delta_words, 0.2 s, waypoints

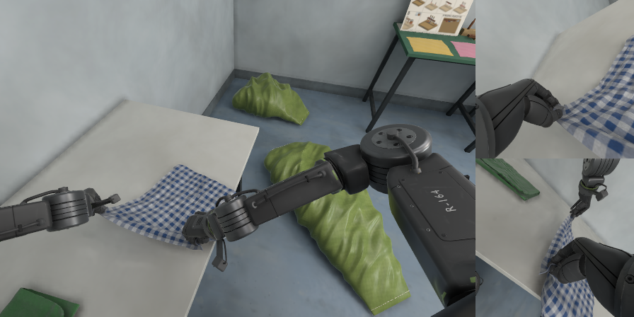R -98 559 204, 0 100 0, -95 0 32, 0, tips 12 43 101, 18 48 106, 3 48 106, -11 40 102, -24 42 92. L -390 560 294, -2 100 3, 59 4 -80, 0, tips 14 -37 102, 17 -48 106, 4 -45 103, -11 -42 103, -23 -43 92. Base. Head 0 49. Camera 1460, 0 75 66, 100 0 0

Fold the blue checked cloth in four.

R left 17 down 4 near 4 tipaway 0t502505498i499489496m500494497r500501500l500500500 L left 18 down 4 near 6 tipaway 0t500492497i500509497m500500501l500500500 B500500500
